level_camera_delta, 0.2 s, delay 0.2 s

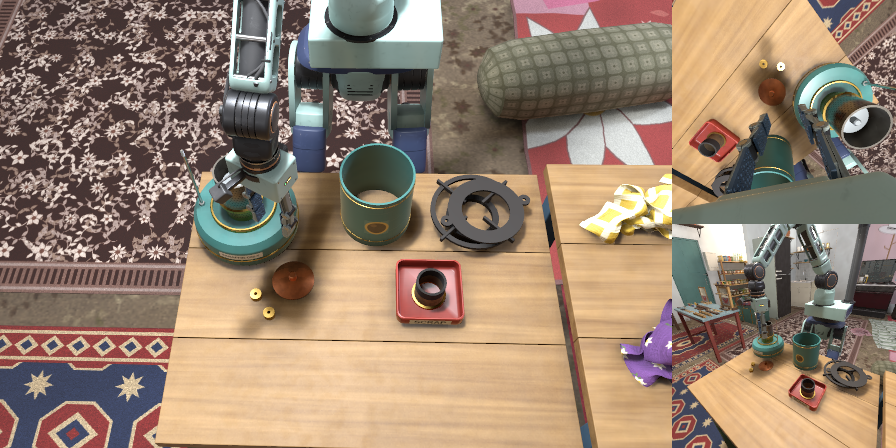R -136 930 574, -1 100 1, -85 -1 52, 51. Base. Camera 1134, -2 86 52, 100 3 0

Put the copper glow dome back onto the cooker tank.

R519586473499500500480 B500500500
